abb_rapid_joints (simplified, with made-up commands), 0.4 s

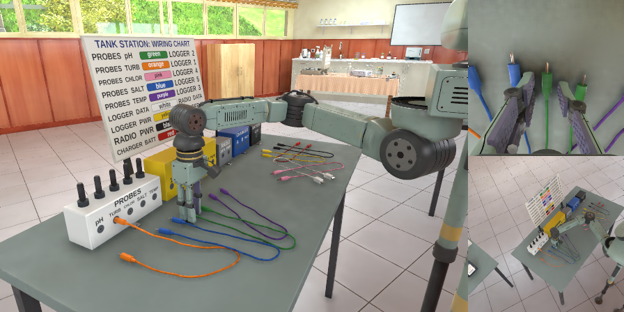R joints 33 95 -87 101 95 -92 69, 713 155 20, 0 0 -100, -1 -100 0, 30. Torso joints 618. Base. Camera 275 750 436, 44 -83 -34, -89 -47 0
MoveAbsJ [33.0,94.7,-86.6,101.0,95.0,-92.4,68.6], v10, fine, tool0;
g_MoveTo 30.0;
Set_torso [618.4];
Set_base [0.0,0.0,0.0];

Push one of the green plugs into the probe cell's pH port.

MoveAbsJ [33.1,94.6,-86.8,101.1,94.9,-92.1,68.6], v10, fine, tool0;
g_MoveTo 0.0;
Set_base [0.1,0.1,0.0];
